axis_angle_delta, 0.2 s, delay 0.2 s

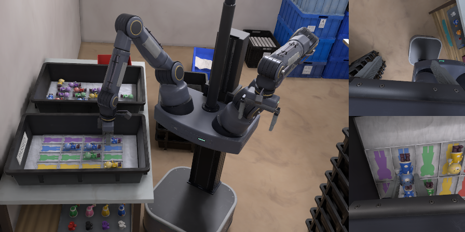R 408 -295 59, 1 1 -100, 80 60 1, 30. L 301 301 375, 0 0 -100, 0 -100 0, 110. Base. Camera 1458 532 1184, -73 -35 -59, -50 86 9

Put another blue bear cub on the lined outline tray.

right position: 0.0 0.1 -2.2; gripper: 2.2
left position: 0.0 0.0 0.0; rotation: -0.02 -1.00 -0.02 0.1
base: 0.0 0.0 0.0
